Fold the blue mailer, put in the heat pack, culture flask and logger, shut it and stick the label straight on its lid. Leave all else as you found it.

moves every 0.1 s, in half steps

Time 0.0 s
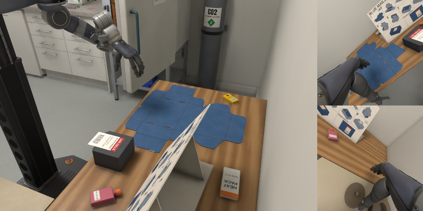C534 R383644338500600500589500454096t515488623i521606624m504606625r487607622l472604602e334634407 L468624507500600500411500546096t515512623i521394624m504394625r487393622l472396602e431617583

R499498502 L499500502
B503503501
B510510504
B520519507
B530527511
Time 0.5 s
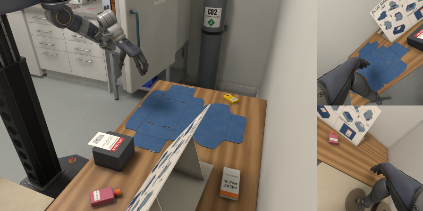C534 R392644341501600500589500455096t515488623i521606624m504606625r487607622l472604602e341634408 L474624511501600500411500545096t515512623i521394624m504394625r487393622l472396602e436617586

L510504506 B537534514
R507500503 B542538515
B544540515
B543540516
B539537515
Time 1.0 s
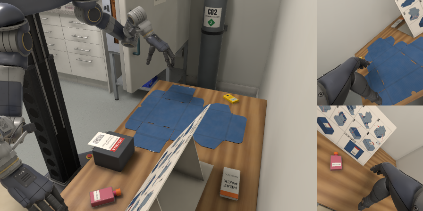C534 R434644353500600500592500461096t515488623i521606624m504606625r487607622l472604602e376634417 L506624528500600500408500539096t515512623i521394624m504394625r487393622l472396602e461617599

B534531513
B527525510
B518517507
B508507503
hold
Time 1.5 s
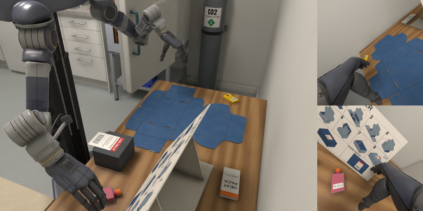C534 R453644360499600500593500463096t515488623i521606624m504606625r487607622l472604602e396634423 L519625537499600500407500537096t515512623i521394624m504394625r487393622l472396602e475617608

hold
hold
hold
hold
hold
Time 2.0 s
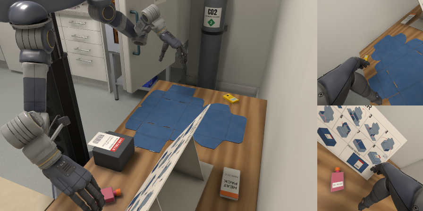C534 R452644359500600500593500463096t515488623i521606624m504606625r487607622l472604602e396634422 L519624536500600500407500537096t515512623i521394624m504394625r487393622l472396602e475617608

hold
hold
hold
hold
R500506502e500508500 L500508502e502508500
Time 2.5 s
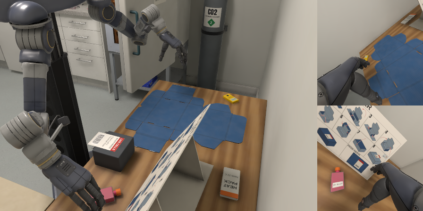C534 R452644359500600500593500463096t515488623i521606624m504606625r487607622l472604602e396634422 L519624536500600500407500537096t515512623i521394624m504394625r487393622l472396602e475617608

R500522502e500524500 L498524502e502524500
R498536502e500538500 L498536502e502538500
R498540500e502542500 L498540500e502542500
R498534500e502536498 L498536500e502536500
R498522500e500524498 L498522502e502524500
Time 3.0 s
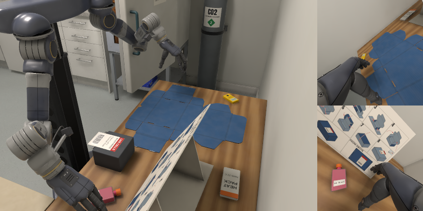C534 R452654359500600500593500463096t515488623i521606624m504606625r487607622l472604602e396643422 L519634536500600500407500537096t515512623i521394624m504394625r487393622l472396602e475626608

L498506502
R498498502
hold
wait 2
Lt504498501i500498499
Lt530479502i501490496m500493499r500498499
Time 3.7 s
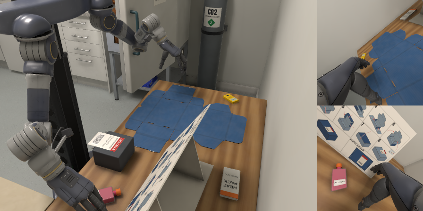C534 R452654359500600500593500463096t515488623i521606624m504606625r487607622l472604602e396644422 L519634536500600500407500537096t516512623i521394624m504394625r487393622l472396602e475627608

Lt555449491i503474485m500482496r499488496l498497498
Lt555421471i505467477m500468489r497480491l494491493
Lt522411454i505472477m500463480r496468480l490485487
Lt490431460m500476485r496475482l490482483
Lm500489491r498485488l493488488
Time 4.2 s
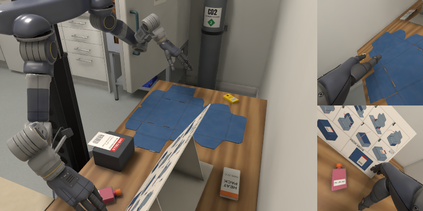C534 R452654359500600500593500463096t515488623i521606624m504606625r487607622l472604602e396644422 L519634536500600500407500537041t573413584i526361603m504353608r484361604l463383593e475627608

Lt489487492i500497497m501496496r499499499l497497497
Lt495500504i501505505m500518513r500507507l499500500
Lt491508511i502515512m501573517r502546521l502522515
Lt483515515i502525518m501606483r506591501l510563512
Lt475518512i502517511m501585446r507594455l517581481
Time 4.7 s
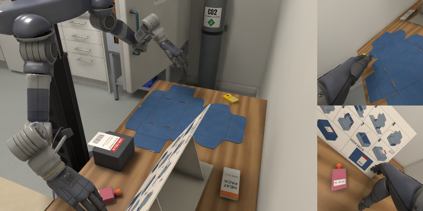C534 R452654359500600500593500463096t515488623i521606624m504606625r487607622l472604602e396644422 L519634536500600500407500537000t552407588i528374613m505422623r485406622l464404603e475627608

Lt480513507i501511506m501539445r505558442l514560453
Lt488508503i500509504m500506472r502514453
Lt496504501m500500493r500499483l503501478
Lt500503501m500499495
R505494519t500507501i500493501m500492500r500493500l500495503 L510502500502504500500t500501500l500499497
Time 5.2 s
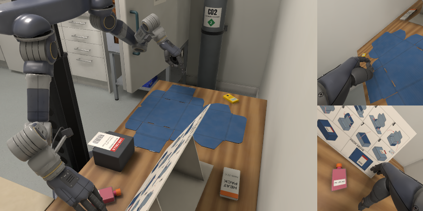C534 R452654359500600500593500463096t515488623i521606624m504606625r487607622l472604602e396644422 L519634536500600500407500537000t533421595i529390621m505460567r490462559l478463556e475627608

R521482558500498500500t500512501i500488501m500488500r500488500l500491505 L537510503504512499500t500501500
R533472586500496500500t500512501i500487501m500488500r500488500 L557514504506518499500
R537468596500496500500t500512500i500489500m500488500r500488500l501490504 L561516505508520499500
R536470594500496500500t500512500i500489500m500488500r500488500l501490503 L561516503508520499500
R538474591500494500500t500512500i500489500m500488500r500488500l501491502 L559516501508520499500e520480499
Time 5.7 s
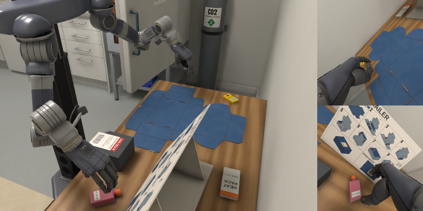C534 R460647380500600500594500466068t515505624i521588626m504588625r488589622l473591608e399648429 L533638537500600507414497551000t533422595i529390621m505459564r490462559l478462554e479624607

R540480593502494500500t500510500i500496500m500498500r500494500l500494501 L559514501508520497500e522478499
R540486593502492500500t500501500i500499500m500498500 L559514503508518497500
R542490593500492500500t500507500i500495500m500497500r500499500l500498500 L561514503508518499500
R546494592500490500500t501521497i500487499m500492499l500498500 L561514503508520499500
R548498592502488500500t500503500i500498500m500499500 L559516501506520497500
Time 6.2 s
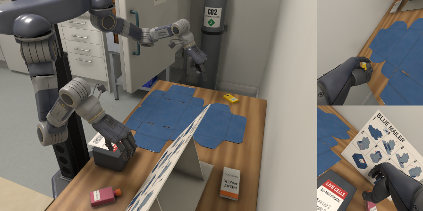C534 R472644406500600500596500473045t515519624i521577626m504580625r488582622l473584609e403651435 L551643537503599515425492566000t533422595i529390621m505459564r490462559l478462554e486618605

R548498590502488500500t500494500i500503500m500501500r500499500e515500506 L559514501506520497500
R546498590500490500500m500502500e519498503 L559516501508520499500
R548500590500490500500e525498502 L557518502508518499500
R552502589502490498500e532496499 L553526502508518497500
R555502585500490498500e538492496 L547534501506516497500
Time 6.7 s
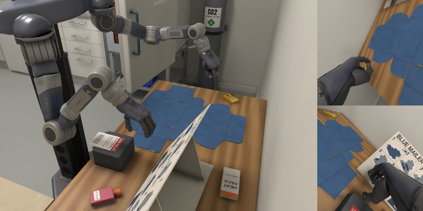C534 R487644432500600500599500483052t515513624i521580625m504581625r488581622l473583609e410650436 L568648538507598521439488578000t533422595i529390621m505459564r490462559l478462554e493614599

R561504580500490500500 L535546501504512499500
R568508575502490500500 L520554501504506497500
R573512568500490500500 L508562499502502498500
R578514559500492500500 L500562500e493520491
R583516552502494500500 L496550501
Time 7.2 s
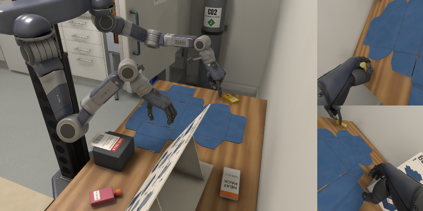C534 R507647452499600500600501492052t515513624i521580625m504580625r488581622l473583609e424645435 L573664538509597523443486581000t533422595i529390621m505459564r490462559l478462554e494617594

R588518547502494498500 L496524501
R589518543500494498500
R589520539500494500500
R591520539500494500500
R591520541500494498500
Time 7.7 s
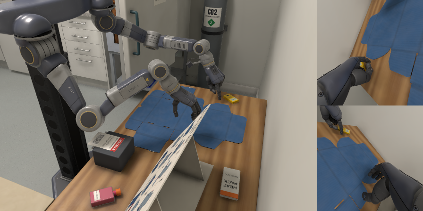C534 R532653465497600500600503498052t515513624i521580625m504581625r488581622l473583609e442635438 L573668538509597522443486581000t533422595i529390621m505459564r490462559l478462554e493619594

R589520539502494498500
R589518539502494500500
R587520538500494498500
R582528534500494498500
R569538528
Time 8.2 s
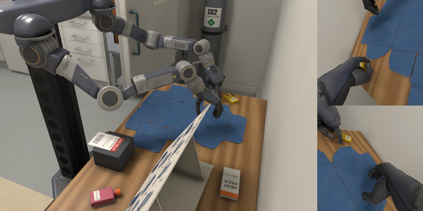C534 R557660477496600499600504504052t515513624i521580625m504581625r488581622l473583609e459621450 L573668538509597522443487581000t533422595i529390621m505459564r490462559l478462554e493619594

R539554514502498498500
R510566502
R499566496
R497550496
R493532495
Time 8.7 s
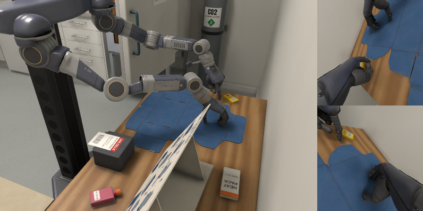C534 R563672479499600500600501505050t515513624i521577625m504579624r488581622l473583609e462618457 L573667538509597522443487581000t533422595i529390621m505459564r490462559l478462554e493619594

Ri501505501m500501501
Rm500501501
Ri501506501
Ri501507501m500502501
Ri501508501
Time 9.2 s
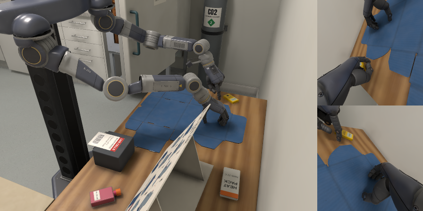C534 R563672479500600501600500505050t515513624i521576625m504579625r488581622l473583609e462618457 L573667538509597522443487581000t533422595i529390621m505459564r490462559l478462554e493619594

Ri501509501m500503502 Le499510492
Ri501510501 Le493526481
Ri501511501m500504502 L500500498e490534473
Ri501511501 Le489534469
Rt500501501i501512501 Le491532467
